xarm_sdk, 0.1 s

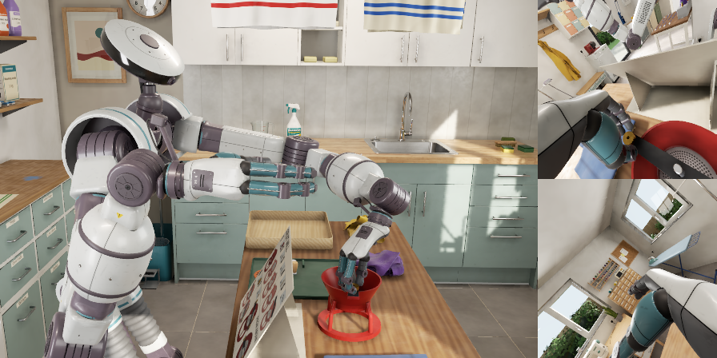R 549 -598 1394, 79 61 -6, 61 -79 3, 119, tips 21 -14 152, 30 130 154, 6 130 155. L 701 -169 983, -1 2 -100, 56 83 1, 30, tips 22 -32 153, 33 -83 155, 9 -82 154. Base. Camera 640 -1474 1612, -13 96 -26, 99 13 1
right.set_servo_cartesian([549.0, -598.1, 1393.9, 154.9, -86.3, 62.7])
right.set_gripper_position(850)
right.move_thumb(21.3, -13.6, 151.9)
right.move_index(29.9, 129.6, 153.6)
right.move_middle(5.7, 130.2, 154.5)
left.set_servo_cartesian([700.7, -168.5, 982.6, 179.5, -0.9, 146.0])
left.set_gripper_position(213)
left.move_thumb(21.8, -32.3, 153.0)
left.move_index(33.3, -82.9, 154.8)
left.move_middle(9.4, -82.1, 154.1)
base.move(0.0, 0.0, 0.0)

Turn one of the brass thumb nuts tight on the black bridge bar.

right.set_servo_cartesian([548.7, -598.9, 1393.6, 155.3, -86.3, 62.3])
left.set_servo_cartesian([700.6, -168.8, 983.6, 180.1, -0.5, 169.5])
left.set_gripper_position(210)
left.move_thumb(21.7, -33.3, 153.0)
left.move_index(33.2, -83.3, 154.8)
left.move_middle(9.4, -82.6, 154.0)
base.move(0.0, -0.1, 0.0)
